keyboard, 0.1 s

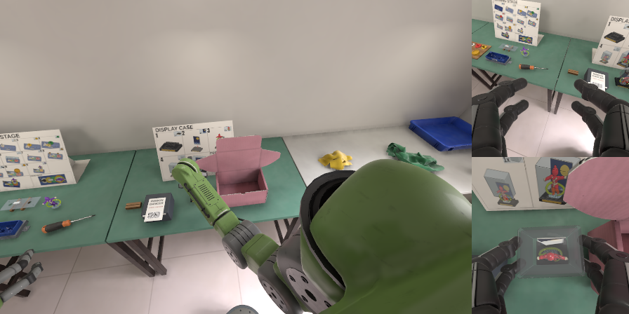R -197 721 553, -9 87 49, 99 1 16, 77, tips 18 -47 146, 18 46 146, -18 47 147, -18 -46 146. L -512 480 119, -34 58 74, 91 0 42, 65, tips 19 41 147, 18 -41 147, -18 -41 147, -18 41 147. Base. Head -37 45. Camera 845, 0 71 71, 100 0 0

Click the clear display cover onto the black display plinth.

R> f6 l1 x15
